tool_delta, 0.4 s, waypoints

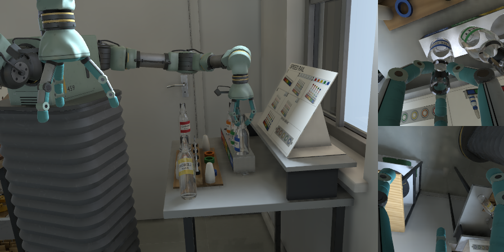R -247 116 640, 0 100 0, 34 0 94, 142, tips 0 -82 147, 71 41 147, -71 41 147. L 180 323 1189, 0 100 -1, -20 1 98, 25, tips 0 19 147, 18 -10 147, -18 -11 147. Base. Camera 516, -2 27 96, 100 7 0

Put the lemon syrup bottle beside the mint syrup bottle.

R500500500 L500500500500500500515t500510500i505497500m494497500 B500500500
